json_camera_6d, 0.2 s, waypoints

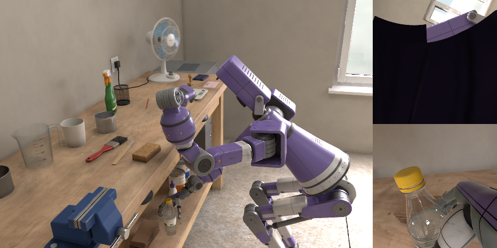R -88 484 1837, -17 90 -39, -97 -8 23, 90, tips 15 -6 124, 21 99 126, 4 99 126, -13 100 122. L -6 -75 1400, -10 39 91, -61 70 -37, 54, tips 15 -13 124, 21 -82 125, 4 -81 125, -12 -82 122. Camera 1529, -4 -92 -40
{"right": {"position": [-0.088, 0.484, 1.837], "rotation": [-0.179, -0.419, -0.890, -0.969, -0.083, 0.233], "gripper": 0.090, "thumb": [0.015, -0.006, 0.124], "index": [0.021, 0.099, 0.126], "middle": [0.004, 0.099, 0.126], "ring": [-0.013, 0.100, 0.122]}, "left": {"position": [-0.006, -0.075, 1.400], "rotation": [0.789, 0.591, -0.168, -0.606, 0.705, -0.369], "gripper": 0.054, "thumb": [0.015, -0.013, 0.124], "index": [0.021, -0.082, 0.125], "middle": [0.004, -0.081, 0.125], "ring": [-0.012, -0.082, 0.122]}}

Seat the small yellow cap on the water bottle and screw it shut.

{"right": {"position": [-0.079, 0.457, 1.847], "rotation": [-0.174, -0.425, -0.888, -0.971, -0.078, 0.228], "gripper": 0.092, "thumb": [0.015, -0.007, 0.124], "index": [0.021, 0.100, 0.126], "middle": [0.004, 0.100, 0.125], "ring": [-0.013, 0.101, 0.122]}, "left": {"position": [-0.006, -0.075, 1.399], "rotation": [0.788, 0.589, -0.181, -0.608, 0.698, -0.378], "gripper": 0.054, "thumb": [0.016, -0.013, 0.124], "index": [0.021, -0.082, 0.125], "middle": [0.004, -0.081, 0.125], "ring": [-0.012, -0.082, 0.122]}}
